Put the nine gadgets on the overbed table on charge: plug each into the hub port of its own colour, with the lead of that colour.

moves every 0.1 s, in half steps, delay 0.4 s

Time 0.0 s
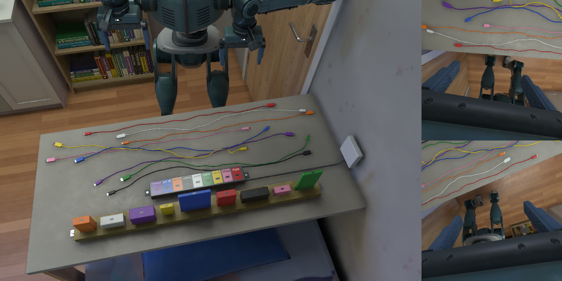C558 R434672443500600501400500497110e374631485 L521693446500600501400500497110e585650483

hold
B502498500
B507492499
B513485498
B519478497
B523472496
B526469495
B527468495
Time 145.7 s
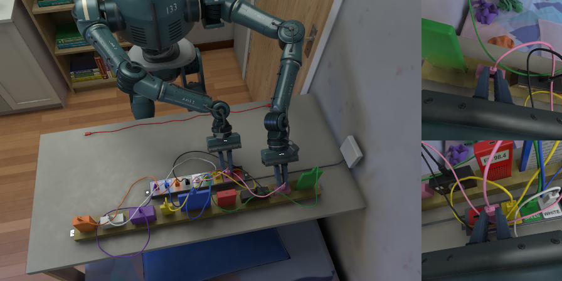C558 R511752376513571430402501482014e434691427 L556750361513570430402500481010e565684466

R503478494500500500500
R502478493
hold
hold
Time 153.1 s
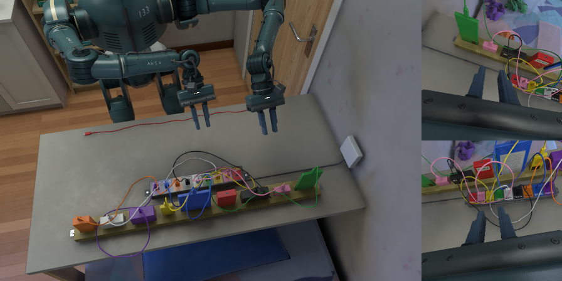C558 R490717399521574437404502471023e407666416 L543717394521574436405499468023e551671501

hold
hold
hold
hold
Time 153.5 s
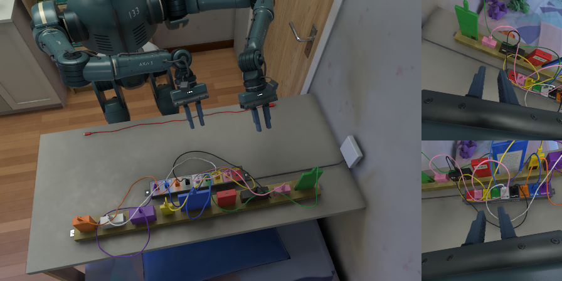C558 R486717400524574437406502467023e402666413 L539717396523574437406499465023e542671504

hold
hold
R491502502504494507500 L503502506507506496500
R480502505508490515500 L504504513515514492500
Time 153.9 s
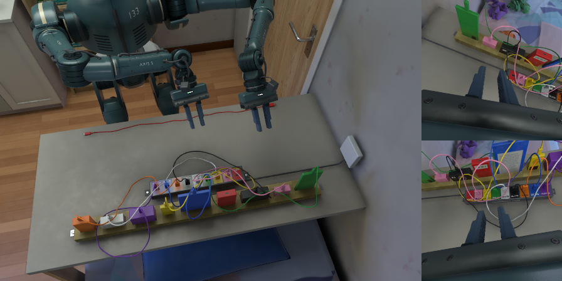C558 R486717400524574437406502467023e402666413 L539717396523574437406499465023e542671504

R461504508512486519500 L507506523519518488500
R446508512515482522500 L512508535523522487500
R430512515513480523500 L515512543525524486500
R421514517514480525500 L516514548526524484500
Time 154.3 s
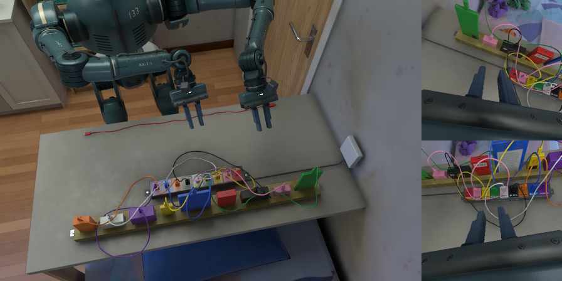C558 R485718401523576440407499464023e401666413 L539717397522576439405502468023e542671504

R418514517514482525500e447492478 L516516550528522486500
R418514517514482525500e448490482 L517516552528522486500
R418514517514482525500 L516518550526524484500
R418516517516482526500 L516518550525524486500
